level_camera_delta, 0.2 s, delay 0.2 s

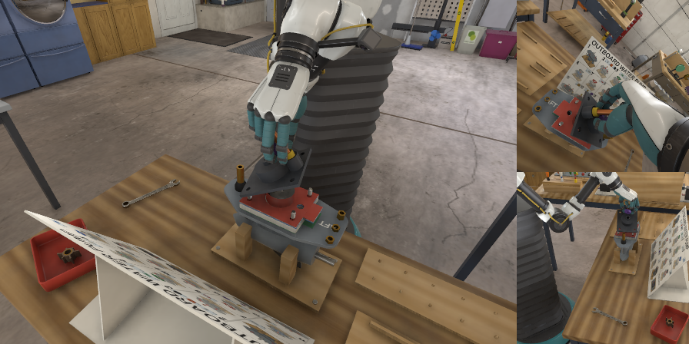R 43 265 403, 0 100 0, -46 0 -89, 21, tips 15 27 124, 23 62 125, 6 64 126, -10 40 63, -22 40 57. Base. Camera 562, 1 61 79, 100 -1 0

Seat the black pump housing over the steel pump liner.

R494496502500500500499t500501500i500500500m500499499r500500502l501499501 B500500500
